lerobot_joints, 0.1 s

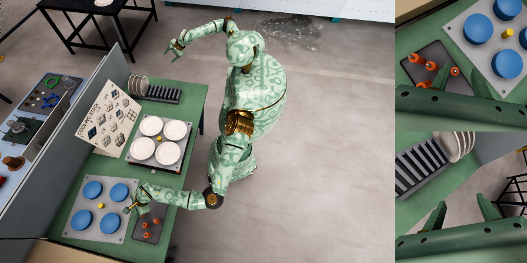R joints 86 74 -82 113 78 -69 -2, 554 -377 243, 65 0 -76, 70 -39 59, 63. L joints 30 68 -26 82 68 -76 71, 509 616 115, 40 35 -85, 66 -75 1, 42. Torso joints 336. Base. Camera 161 668 1127, 10 -48 -87, -99 -16 -2
{"right_j1.pos": 86.4, "right_j2.pos": 74.0, "right_j3.pos": -81.7, "right_j4.pos": 112.7, "right_j5.pos": 77.8, "right_j6.pos": -69.3, "right_j7.pos": -1.7, "right_grip.pos": 57, "left_j1.pos": 30.4, "left_j2.pos": 68.5, "left_j3.pos": -25.9, "left_j4.pos": 82.3, "left_j5.pos": 68.1, "left_j6.pos": -75.6, "left_j7.pos": 71.1, "left_grip.pos": 38, "t1.pos": 336.4, "forward.pos": 0.0, "left.pos": 0.0, "turn_left.pos": 0.0}

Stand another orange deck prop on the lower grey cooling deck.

{"right_j1.pos": 86.4, "right_j2.pos": 74.0, "right_j3.pos": -81.7, "right_j4.pos": 112.7, "right_j5.pos": 77.8, "right_j6.pos": -69.3, "right_j7.pos": -1.8, "right_grip.pos": 57, "left_j1.pos": 30.3, "left_j2.pos": 68.5, "left_j3.pos": -25.9, "left_j4.pos": 82.5, "left_j5.pos": 68.1, "left_j6.pos": -75.5, "left_j7.pos": 71.2, "left_grip.pos": 38, "t1.pos": 336.4, "forward.pos": 0.1, "left.pos": 0.0, "turn_left.pos": 0.0}
